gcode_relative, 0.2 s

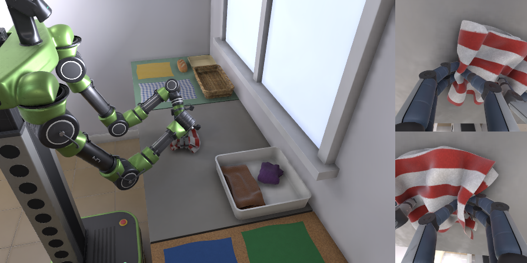R 535 120 25, 1 15 -99, -5 -99 -15, 6, tips 0 -9 146, 12 17 147, -12 12 147. L 544 232 30, 3 -10 -99, 15 -98 11, 0, tips 0 7 146, 12 -10 147, -12 -10 147. Base. Camera 346 -1033 975, 18 78 -60, 97 -23 -1

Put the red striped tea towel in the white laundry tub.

T1 G91 G1 X-0.3 Y-1.5 Z18.7 A-1.5 B0.3 C0.0 S0.0
T1 M100 (thumb) 0.0 2.8 0.2
T1 M100 (index) 0.0 -2.7 -0.4
T1 M100 (middle) 0.0 -3.6 0.3
T2 G91 G1 X-0.1 Y2.1 Z16.7 A0.3 B-2.2 C0.5 S0.0
